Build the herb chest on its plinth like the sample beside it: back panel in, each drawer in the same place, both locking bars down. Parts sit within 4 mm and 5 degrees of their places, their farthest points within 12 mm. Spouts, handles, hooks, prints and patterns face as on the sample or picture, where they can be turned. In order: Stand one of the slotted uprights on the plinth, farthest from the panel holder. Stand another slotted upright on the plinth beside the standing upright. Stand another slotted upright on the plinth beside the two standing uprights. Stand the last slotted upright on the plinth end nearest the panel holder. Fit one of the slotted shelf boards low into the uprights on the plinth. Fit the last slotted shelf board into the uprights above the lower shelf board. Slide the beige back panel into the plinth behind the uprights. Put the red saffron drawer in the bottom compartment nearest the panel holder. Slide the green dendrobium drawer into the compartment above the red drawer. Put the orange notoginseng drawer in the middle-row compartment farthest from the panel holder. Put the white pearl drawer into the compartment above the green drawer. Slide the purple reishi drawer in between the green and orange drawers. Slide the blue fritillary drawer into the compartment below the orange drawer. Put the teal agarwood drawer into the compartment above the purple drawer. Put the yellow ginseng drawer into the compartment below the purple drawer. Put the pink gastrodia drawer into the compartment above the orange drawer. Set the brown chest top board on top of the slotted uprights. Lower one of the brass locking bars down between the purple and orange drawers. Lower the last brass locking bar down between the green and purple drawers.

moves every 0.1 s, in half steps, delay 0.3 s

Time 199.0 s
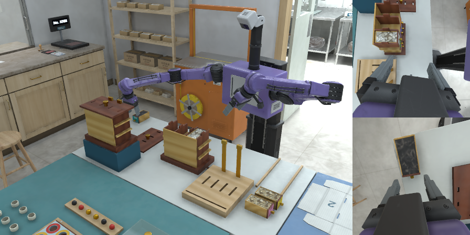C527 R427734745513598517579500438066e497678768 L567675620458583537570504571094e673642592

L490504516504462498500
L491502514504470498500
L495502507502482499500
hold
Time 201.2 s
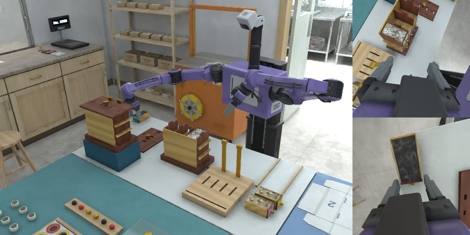C527 R429743747513598516579500438066e498680771 L564676625449583521539500592094e673640593

R500500500500500500460
R500500500500500500460
R500500500500500500460
R500500500500500500490
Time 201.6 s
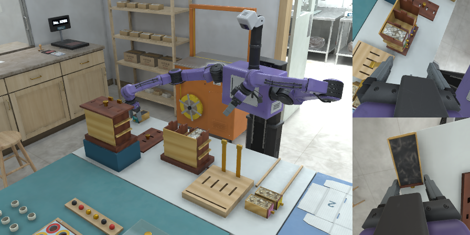C527 R429745747513598516579500438065e499680771 L564676624449583521539500592094e673640593

R500496500500500500490
R500482500500500500490
R500466500
R500452500
R500450500
R500462500
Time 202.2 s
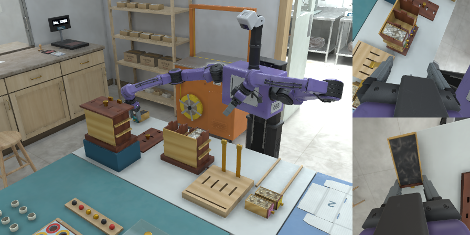C527 R429744747513598516579500438056e499680771 L564676624449583521539500592094e673640593

hold
hold
hold
R504498498500508500500
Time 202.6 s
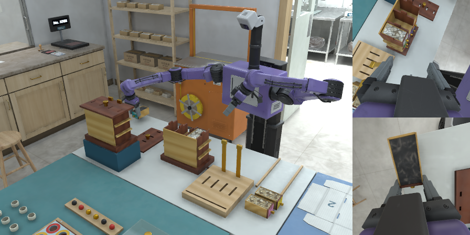C527 R429737747512598516578500438056e499678773 L564676624449583521539500592094e673640593

R505494497500516500500
R511490492500528500500
R518488486500538500500
R527486479500544500500
R538484473502548499500
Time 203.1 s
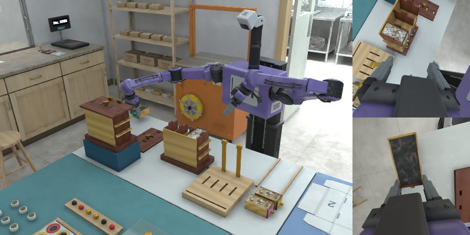C527 R429736747513598516576500435056e499677773 L564676624449583521539500592094e673640593

R547484469501548497500
R555482462499548498500e513496529
R559482458499548498500
R565482452500548500500
